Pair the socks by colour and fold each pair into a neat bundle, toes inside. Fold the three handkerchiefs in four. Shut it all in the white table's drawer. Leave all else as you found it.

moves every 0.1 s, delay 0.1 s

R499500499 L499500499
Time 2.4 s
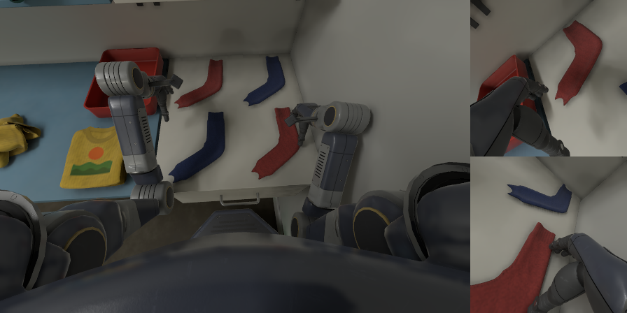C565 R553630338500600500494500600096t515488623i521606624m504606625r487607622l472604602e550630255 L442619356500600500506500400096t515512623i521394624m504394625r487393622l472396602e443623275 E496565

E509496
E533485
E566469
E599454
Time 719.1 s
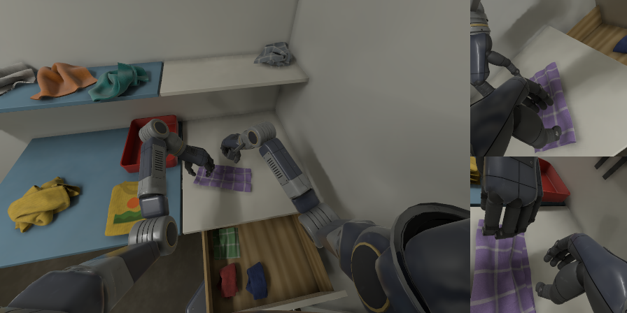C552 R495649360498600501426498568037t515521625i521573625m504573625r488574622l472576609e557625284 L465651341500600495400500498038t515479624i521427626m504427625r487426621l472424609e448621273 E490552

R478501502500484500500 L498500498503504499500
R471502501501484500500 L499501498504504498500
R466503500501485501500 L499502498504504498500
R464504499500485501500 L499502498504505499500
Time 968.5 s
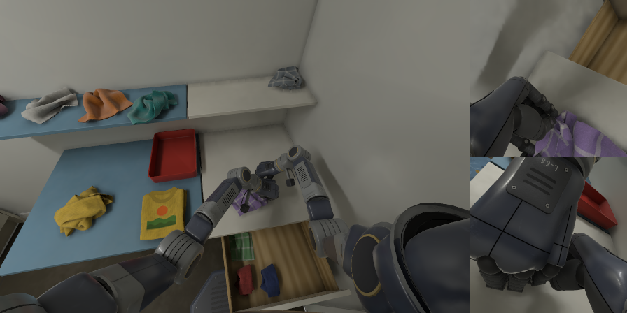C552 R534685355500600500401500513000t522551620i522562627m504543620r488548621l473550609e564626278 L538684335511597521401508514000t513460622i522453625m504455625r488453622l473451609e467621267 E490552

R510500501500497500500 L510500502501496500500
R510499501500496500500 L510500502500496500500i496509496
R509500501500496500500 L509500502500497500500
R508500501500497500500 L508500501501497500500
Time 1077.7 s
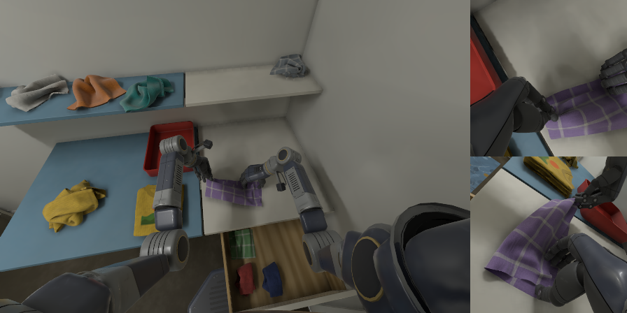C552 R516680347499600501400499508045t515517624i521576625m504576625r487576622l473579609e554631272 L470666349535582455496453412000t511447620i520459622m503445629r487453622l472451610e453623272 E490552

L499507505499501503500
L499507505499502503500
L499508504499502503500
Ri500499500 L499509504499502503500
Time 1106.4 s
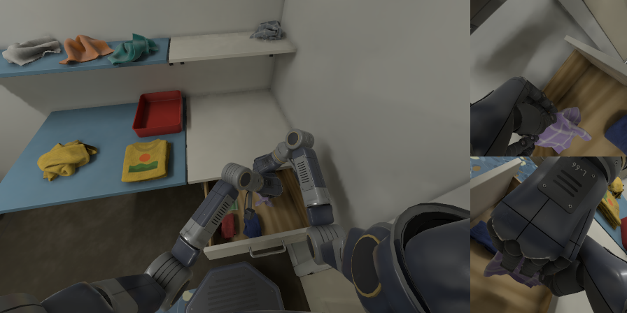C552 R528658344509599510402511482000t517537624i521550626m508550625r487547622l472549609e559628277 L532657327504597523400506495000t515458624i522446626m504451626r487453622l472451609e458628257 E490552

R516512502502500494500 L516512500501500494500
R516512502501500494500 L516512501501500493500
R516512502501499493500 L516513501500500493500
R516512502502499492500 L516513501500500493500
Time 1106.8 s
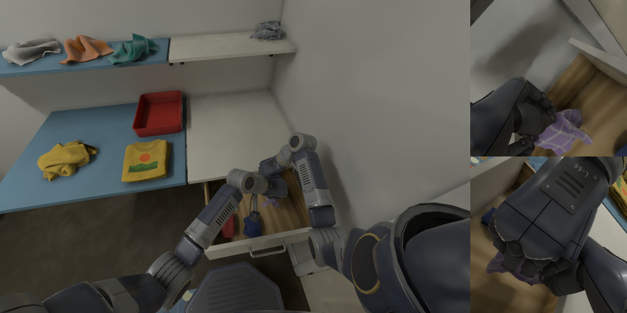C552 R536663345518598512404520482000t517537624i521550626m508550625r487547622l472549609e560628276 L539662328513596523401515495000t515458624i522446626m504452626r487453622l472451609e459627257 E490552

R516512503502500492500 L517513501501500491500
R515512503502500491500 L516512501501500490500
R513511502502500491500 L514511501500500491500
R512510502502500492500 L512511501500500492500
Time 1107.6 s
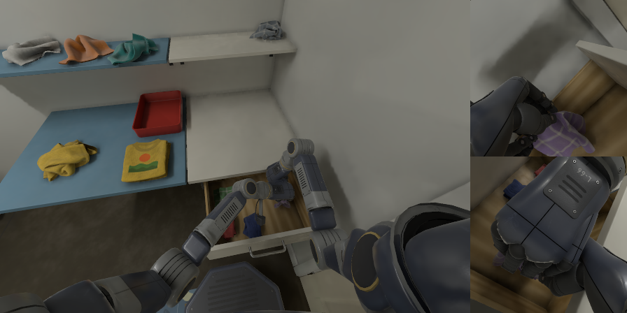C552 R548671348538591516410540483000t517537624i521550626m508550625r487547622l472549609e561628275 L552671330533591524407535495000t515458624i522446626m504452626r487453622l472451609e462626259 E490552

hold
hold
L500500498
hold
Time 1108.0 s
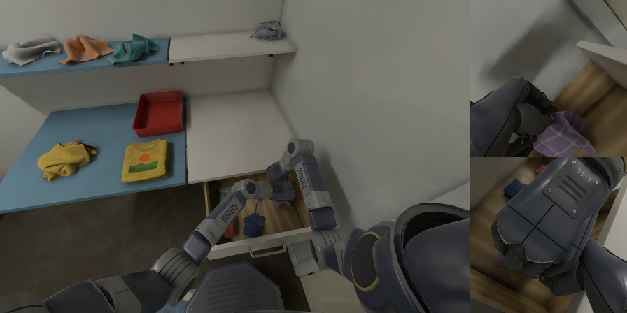C552 R549671348538591516410540483000t517537624i521550626m508550625r487547622l472549609e561628274 L552671330534591525407536495000t515458624i522446626m504452626r487453622l472451609e462626259 E490552

hold
hold
hold
hold
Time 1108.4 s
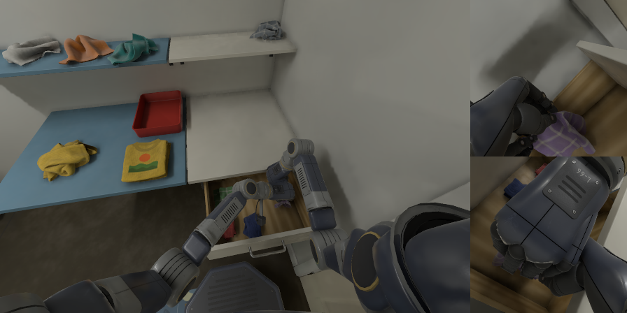C552 R549671348538591516410540483000t517537624i521550626m508550625r487547622l472549609e561628274 L552671330534591525407536495000t515458624i522446626m504452626r487453622l472451609e462626259 E490552

hold
hold
hold
hold
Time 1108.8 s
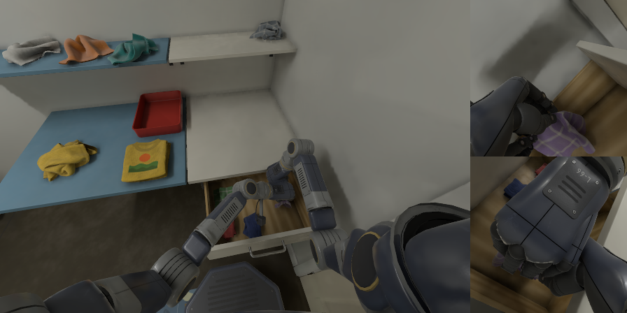C552 R549671348538591516410540483000t517537624i521550626m508550625r487547622l472549609e561628274 L552671330534591525407536495000t515458624i522446626m504452626r487453622l472451609e462626259 E490552

R502500500 L501500498
R504500500 L504501499
R506501501 L507502500
R508502501 L508503500
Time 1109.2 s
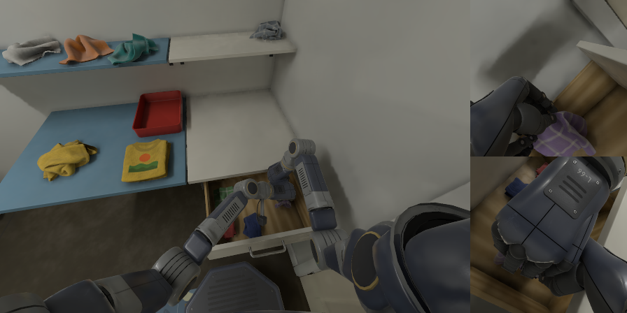C552 R550672348538591516410540483000t517537624i521550626m508550625r487547622l472549609e561628274 L553671331534591525407536496000t515458624i522446626m504452626r487453622l472451609e463626259 E490552

R508503501 L508503499
R507504501 L508504499
R507505501 L507506500
R506507501 L506507500
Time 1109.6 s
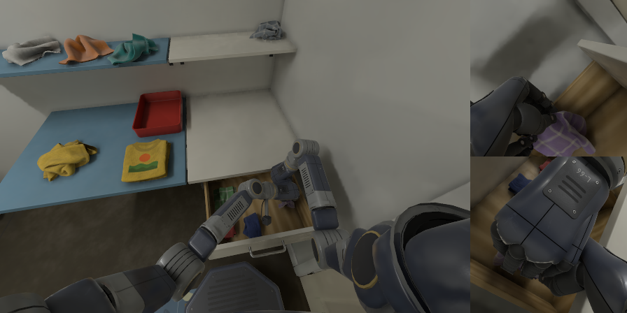C552 R554673349538591516410540483000t517537624i521550626m508550625r487547622l472549609e562628274 L557673331534591525407536496000t515458624i522446626m504452626r487453622l472451609e465624261 E490552

R503508500 L503508499
R500507500 L500508498
R497506499 L498507498
R495505499 L496505498
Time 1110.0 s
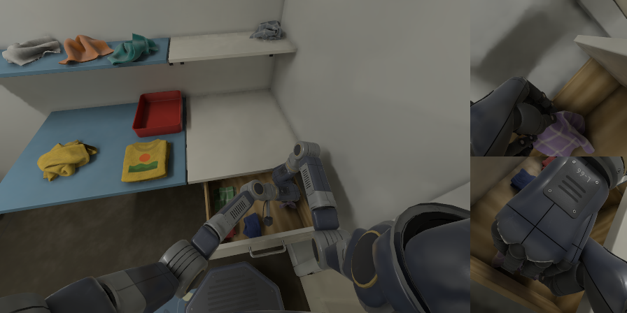C552 R555677349538591516410540483000t517537624i521550626m508550625r487547622l472549609e562628274 L558676331534591525407536495000t515458624i522446626m504452626r487453622l472451609e467623263 E490552

R493503498 L493503497
R492502498 L491502496
R489501498 L489502496
R487501497 L487501496
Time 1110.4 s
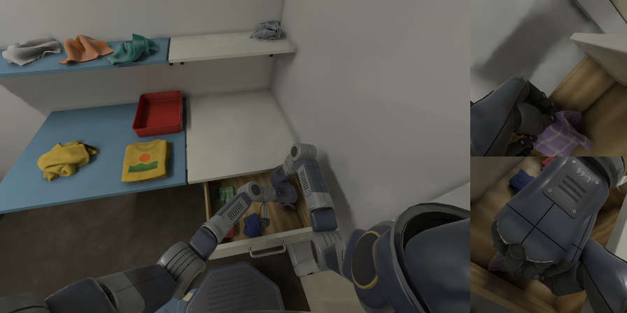C552 R552678348538591516410540483000t517537624i521550626m508550625r487547622l472549609e561628274 L556678331534591525407536496000t515458624i522446626m504452626r487453622l472451609e466624262 E490552

R486501497 L485501496
R485501497 L485502496
R486501497 L486502496
R486501498 L486502496
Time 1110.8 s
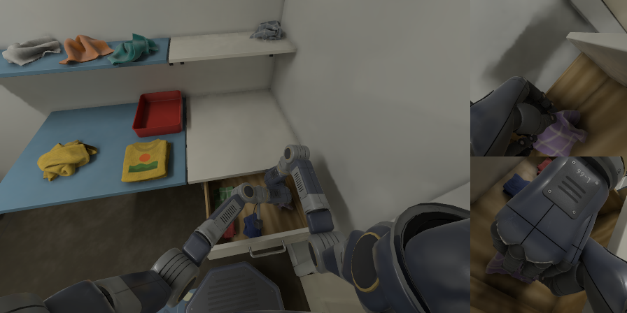C552 R546679347538591516410540483000t517537624i521550626m508550625r487547622l472549609e560629273 L550678330534591525407536496000t515458624i522446626m504452626r487453622l472451609e462626259 E490552

R488501498 L488502496
R491501498 L491501497
R495500499 L494501498
hold
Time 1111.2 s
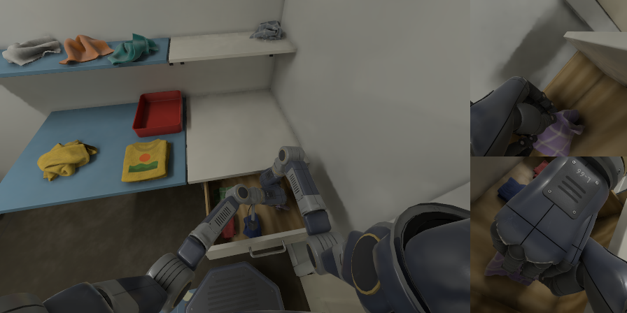C552 R542679346538591516410540483000t517537624i521550626m508550625r487547622l472549609e559629272 L545679329534591524407536495000t515458624i522446626m504452626r487453622l472451609e459628256 E490552

hold
hold
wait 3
R501498500 L501497499
R502495500 L502495499
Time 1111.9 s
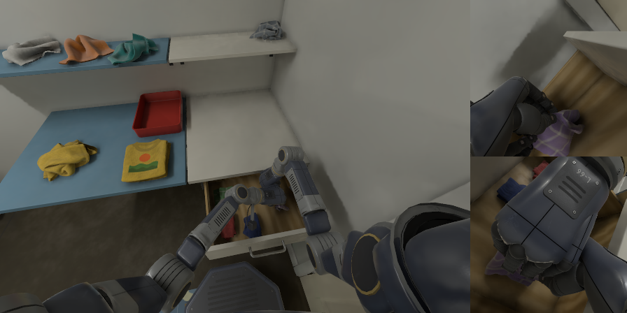C552 R542679346538591516410540483000t517537624i521550626m508550625r487547622l472549609e559629273 L545679329534591524407536495000t515458624i522446626m504452626r487453622l472451609e459628256 E490552

R503493501 L503493499
R504494501 L504492499
R505495501 L505493500
R507496501 L507495500
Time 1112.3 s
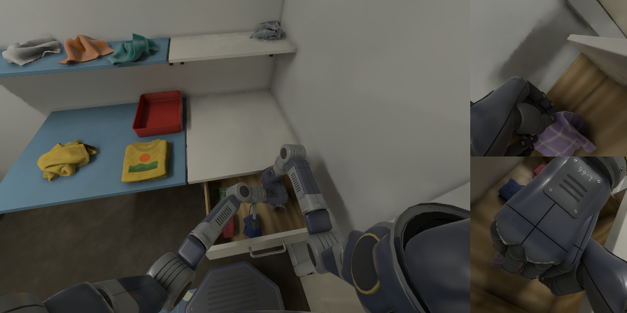C552 R543677347538591516410540483000t517537624i521550626m508550625r487547622l472549609e559629273 L547676329534591525407536495000t515458624i522446626m504452626r487453622l472451609e459627256 E490552

R509498501 L508496500
R510499501 L509497500
R511499502 L511497500
R512500502 L511498501
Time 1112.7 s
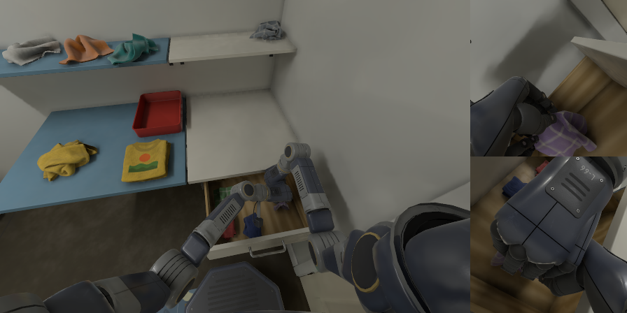C552 R547676347538591516410540483000t517537624i521550626m508550625r487547622l472549609e560629273 L550674330534591524407536496000t515458624i522446626m504452626r487453622l472451609e461626258 E490552

R511500502 L511499501
R510500501 L510500500
R509502501 L509501500
R508504501 L508502500
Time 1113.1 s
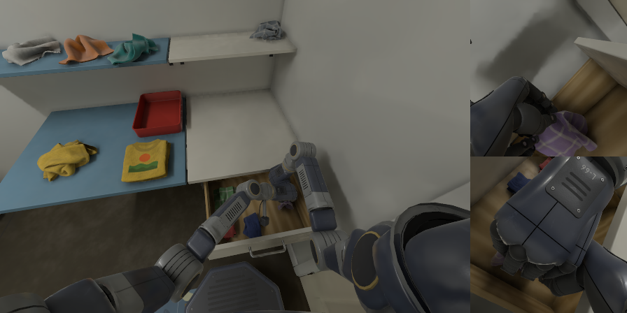C552 R552676348538591516410540483000t517537624i521550626m508550625r487547622l472549609e561628274 L556674331534591524407536495000t515458624i522446626m504452626r487453622l472451609e464625261 E490552

R506504501 L505503499
R504504501 L504502499
R502502500
hold
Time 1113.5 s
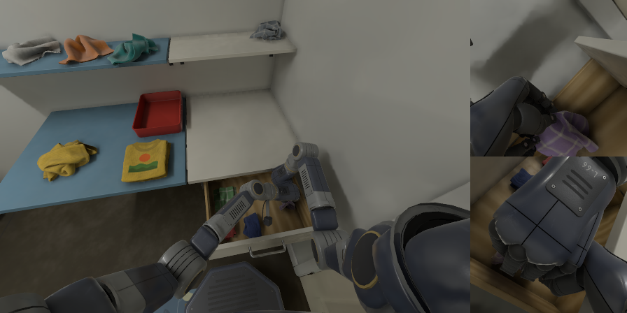C552 R554677349538591515410540483000t517537624i521550626m508550625r487547622l472549609e562628274 L558675331534591524407536496000t515458624i522446626m504452626r487453622l472451609e466623263 E490552

hold
hold
hold
hold
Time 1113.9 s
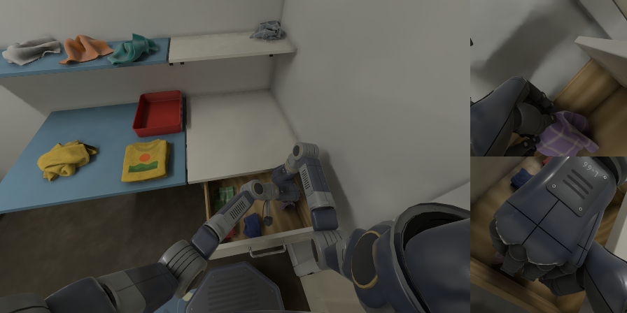C552 R555677349538591516410540483000t517537624i521550626m508550625r487547622l472549609e562628274 L558675331534591524407536496000t515458624i522446626m504452626r487453622l472451609e467623263 E490552

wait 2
R500502500 L499502499
R499504500 L499505499
R499505499 L498506498
R498505499 L497506498
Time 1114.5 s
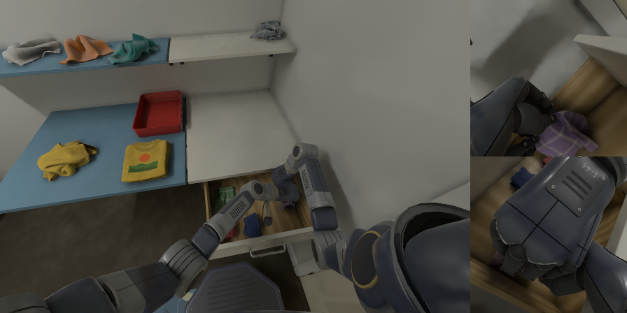C552 R555678349538591516410540483000t517537624i521550626m508550625r487547622l472549609e562628274 L558676332534591524407536496000t515458624i522446626m504452626r487453622l472451609e467623263 E490552

R496505499 L495506497
R493504498 L493505497
R491503498 L491503497
R490501498 L490502497
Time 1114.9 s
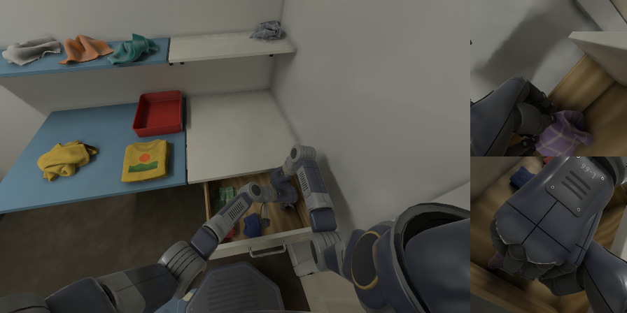C552 R553681348538591516410540483000t517537624i521550626m508550625r487547622l472549609e561628273 L556679331534591525407536496000t515458624i522446626m504452626r487453622l472451609e466623262 E490552

R490500498 L489501497
R490500498 L489500497
R490500498 L490501497
R490500498 L490500497
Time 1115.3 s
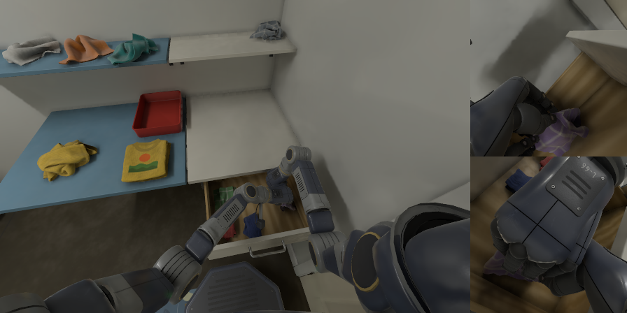C552 R549681348538591516410540483000t517537624i521550626m508550625r487547622l472549609e560629273 L552679330534591525407536496000t515458624i522446626m504452626r487453622l472451609e463625260 E490552

R489500498 L490500497
R489500498 L490500497
R490500498 L490500497
R490500498 L490501497
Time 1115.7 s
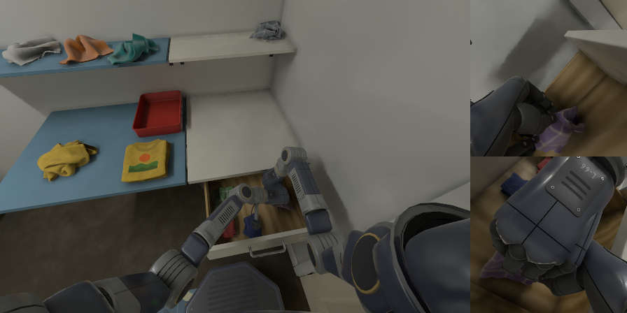C552 R545681347538591516410540483000t517537624i521550626m508550625r487547622l472549609e559629273 L549679330534591525407536496000t515458624i522446626m504452626r487453622l472451609e461627258 E490552

R491500498 L491501497
R492500498 L491500497
R493500498 L493500497
R494500499 L495500498
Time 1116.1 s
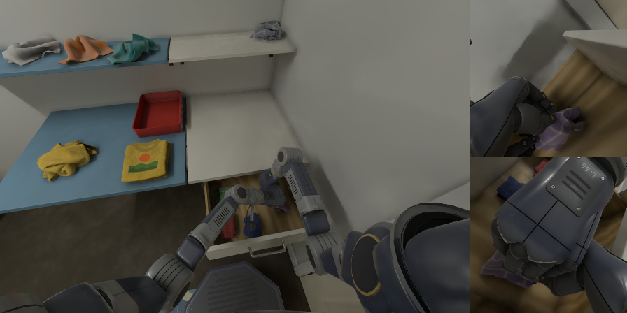C552 R541681346538591516410540483000t517537624i521550626m508550625r487547622l472549609e558629272 L544679329534591525407536496000t515458624i522446626m504452626r487453622l472451609e459628256 E490552

hold
hold
hold
R497501499 L496501498
R494501498 L493502497500501500500
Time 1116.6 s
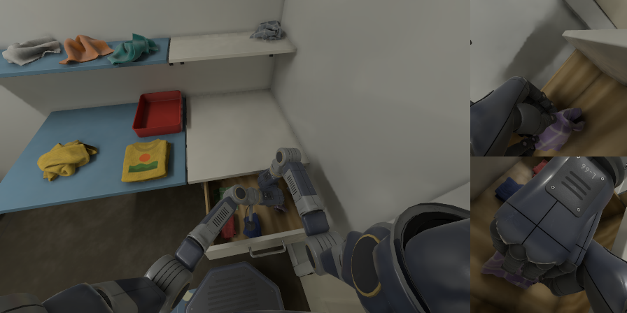C552 R540681346538591516410540483000t517537624i521550626m508550625r487547622l472549609e558629272 L544679329534591525407536496000t515458624i522446626m504452626r487453622l472451609e458628255 E490552

R491502498 L491503497
R490503498 L490503497500501500500
R489504498 L489504497500502500500
R488505498 L489505497
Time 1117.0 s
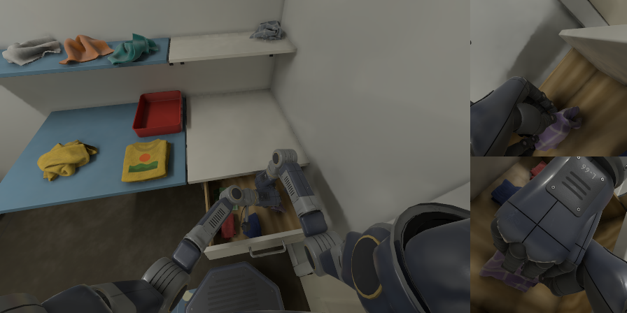C552 R537682345538591516410540483000t517537624i521550626m508550625r487547622l472549609e557629272 L540681328534591524407536497000t515458624i522446626m504452626r487453622l472451609e457629254 E490552

R488506497 L488507496499502500500
R488507497 L488508496
R489508498 L489509496500501500500
R489508498 L490509497500501500500
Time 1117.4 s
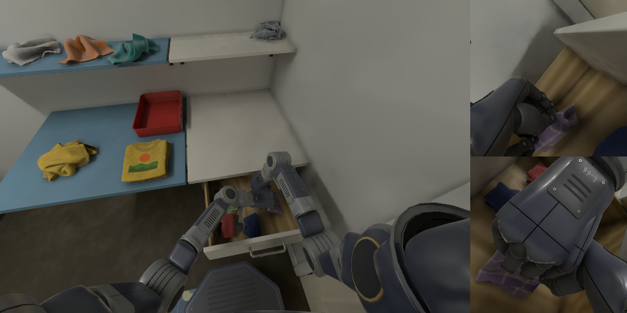C552 R532685344538591516410540483000t517537624i521550626m508550625r487547622l472549609e557630272 L535683327535591523407536499000t515458624i522446626m504452626r487453622l472451609e455629253 E490552

R490508498 L490509497
R490508498 L490509496
R490509498 L490510496
R491510498 L491511497
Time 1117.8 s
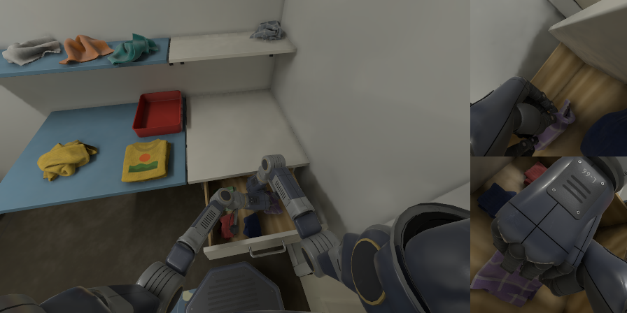C552 R528689344538591516410540483000t517537624i521550626m508550625r487547622l472549609e556630272 L531687326535591523407536500000t515458624i522446626m504452626r487453622l472451609e454630252 E490552

R492510498 L491511497
R492510499 L492511497
R492510499 L493512497
R493510499 L493512498
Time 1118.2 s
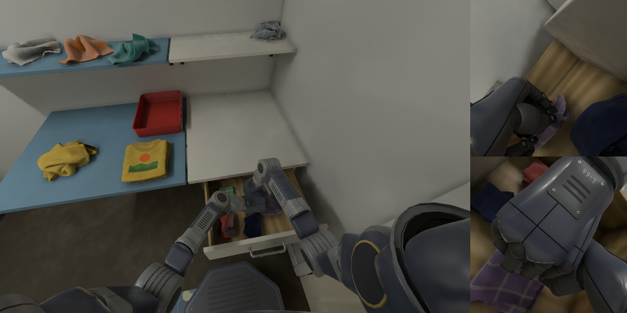C552 R525692343538591516410540483000t517537624i521550626m508550625r487547622l472549609e555630273 L528691326535591523407536500000t515458624i522446626m504452626r487453622l472451609e453630252 E490552

R494510499 L494511498
R495509499 L495510498
R496507499 L496509498
R497506500 L497507498
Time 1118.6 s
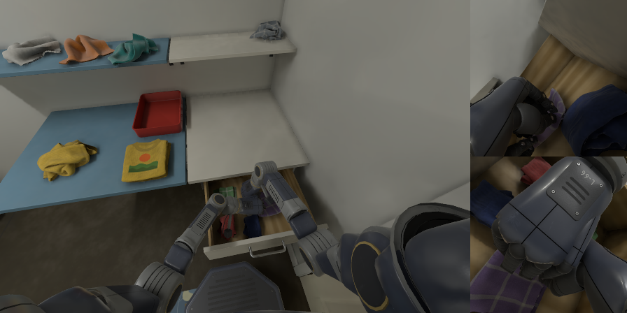C552 R522697343538591516410540483000t517537624i521550626m508550625r487547622l472549609e554629273 L526696325535591523407536500000t515458624i522446626m504452626r487453622l472451609e454630252 E490552

L498504498
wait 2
Rt504539479m497489494 Li497525487
Rt502529487i498485493m497494497r500505500l499504501 Lt504472485i498517492m501506495r500495501l499496501
Rt500507497i499503499m497506499r499515501l499512501 Lt502496496i499497499m500492499r499486501l499490501
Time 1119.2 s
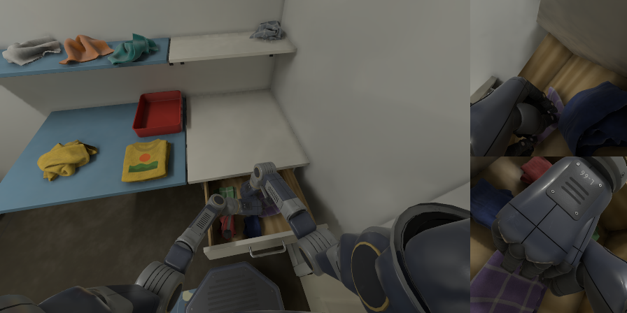C552 R522698343538591516410540483000t517537624i521550626m508550625r487547622l472549609e554629274 L525698325535591523407536500000t515458624i522446626m504452626r487453622l472451609e454630253 E490552

Rt498491500i499515500m498515500r500517501l500517500 Lt500514500i499486500m500486500r499483500l499483501
Rt498487501i499517500m498514500r501510499l501514500 Lt499518500i497485499m500482500r501488499l501484499
Rt498485502i500515500m498514501r501509499l501507499 Lt499519502i498488499m500486500r501491499
Rt500493501i500506500m499506501l501505499 Lt499508501i499496500m500494500l501495499
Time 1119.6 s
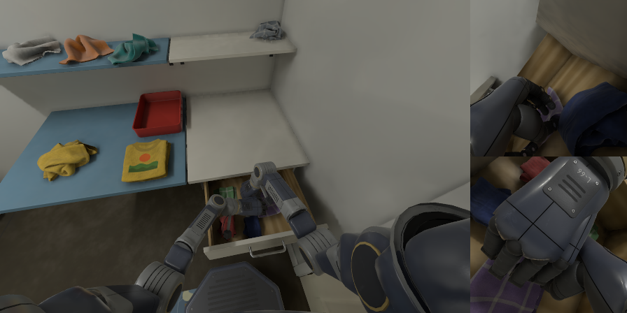C552 R522698343538591516410540483020t515529624i521565626m505564625r487563622l472566610e554629274 L525698325535591522407536500020t515470624i522434626m504435625r487436622l472433610e454630252 E490552

Rt500499500i500501500m500502500 Li499500500
Ri500499500r500501500 Lt500499500
Li500501500
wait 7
R499497499 L500497499
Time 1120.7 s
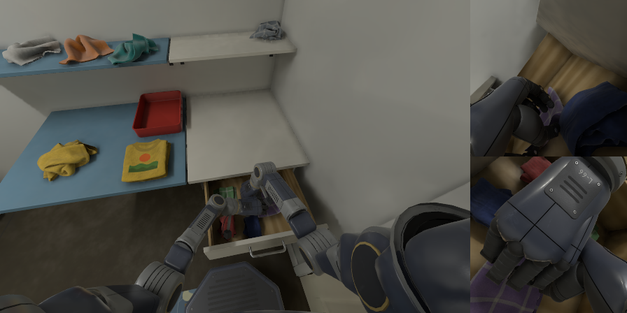C552 R522698343538591516410540483027t515526624i521568626m504568625r488568621l472570609e554629274 L525698325535591523407536500027t515474624i521432626m504432625r487432621l473430609e454630253 E490552

R499493499 L500494499
R500490499500500499500 L499490499
R500488499 L499487499
R499487499 L499486500
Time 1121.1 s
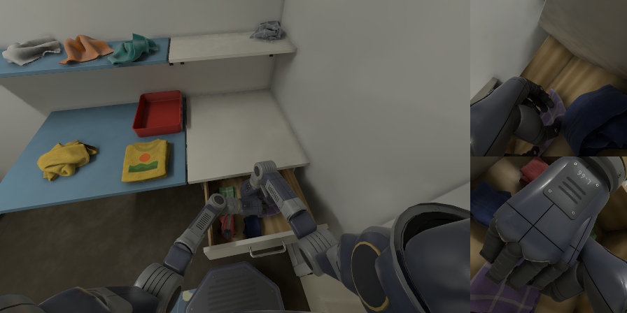C552 R522696343538591516410541483027t515526624i521568626m504568625r488568621l472570609e554629273 L525695325535591522407536500027t515474624i521432626m504432625r487432621l473430609e453630251 E490552

R499486499 L500486500
R500486499 L500486499
R500486500 L500486499
R500486500 L500487499
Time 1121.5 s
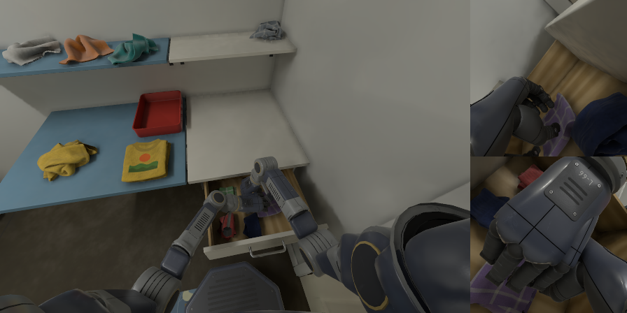C552 R522689343538591516410541483027t515526624i521568626m504568625r488568621l472570609e555629273 L525689325535591522407536500027t515474624i521432626m504432625r487432621l473430609e452631249 E490552

R501487500 L500487499
R501490499e505500501 L500490499
R500492499 L500492499
hold
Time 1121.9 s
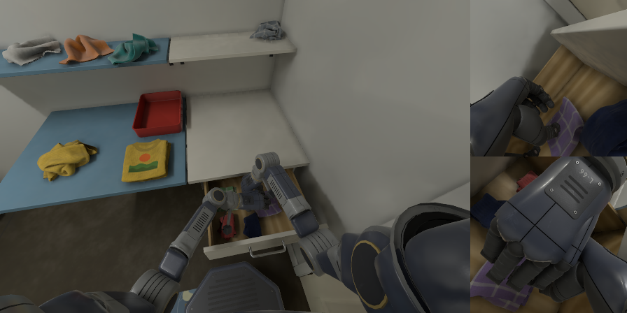C552 R522684343538591516410541483027t515526624i521568626m504568625r488568621l472570609e555629273 L526683325535591523407536500027t515474624i521432626m504432625r487432621l473430609e451631248 E490552

hold
R499500499
hold
Rt500496500i500504500m500504500r500504500l500504500 L499499500t500504500i500496500m500496500r500495500l500495500
R500498499t500488500i500512500m500512500r500512500l500512500 L498493499t500513500i500487500m500487500r500488500l500489500
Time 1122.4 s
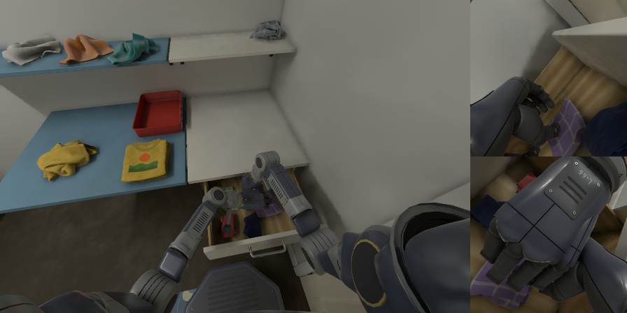C552 R522682343538591516410541483027t515526624i521568626m504568625r488568621l472570609e556629274 L526682325535591522407536500027t515474624i521432626m504432625r487432621l473430609e451631248 E490552

R500497499t500483500i500517500m500517500r500513501l501515501 L496486498t500519500i500481500m500483500r501486501l500481500
R500496499r500514500 L494480497m500485500r500486500
R500495498 L492476497r500491500
R501495498l500503499 L490474496
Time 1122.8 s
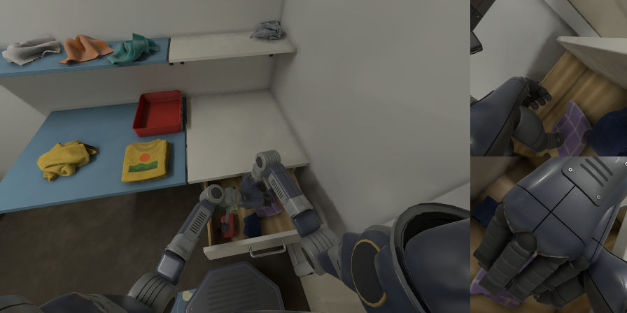C552 R523681343538591516410541483059t515510625i521584626m504584625r487583622l473585610e556629274 L524675324535591523407536500062t515492624i521414626m504415626r488416622l473411609e450631247 E490552

R501495498500501501500 L488474495500499500500r500498500
R501495498500503502500 L485474494499494500500
R502496498499504502500 L482475493498489499500
R502496498499505502500 L479476492498487499500
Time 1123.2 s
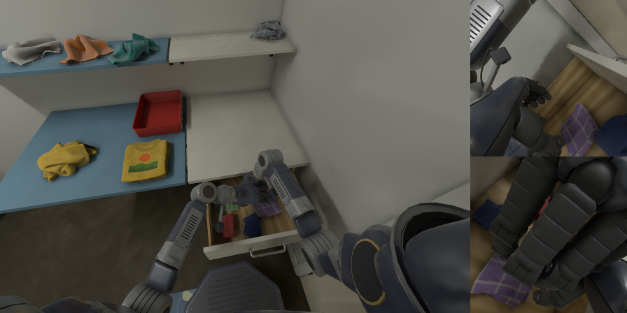C552 R523679342537592514409539486062t515509624i521585626m504585625r487586622l473588609e556629273 L518663322533591524407536494066t515494624i521413626m504413626r487413622l473410609e448632242 E490552

R502496498500506502500 L477478491498486500500
R502496498500506503500 L475479491497486500500
R502497498499506503500 L474479491497487500500
R501497498499506502500 L474480491498487500500
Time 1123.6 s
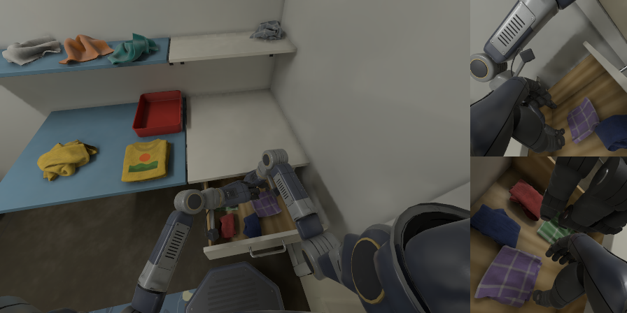C552 R525677341534593511407535494062t515508624i521585626m504585625r487586622l473588609e556630271 L508653319528592527411536473066t515494624i521413626m504413626r487413622l473410609e444633231 E490552

R501498498500506502500 L474482492498487500500
R501499497500506503500 L476483493498487500500
R502499497499507503500 L478483494498487499500
R502499498500510504500 L480484496498488498500
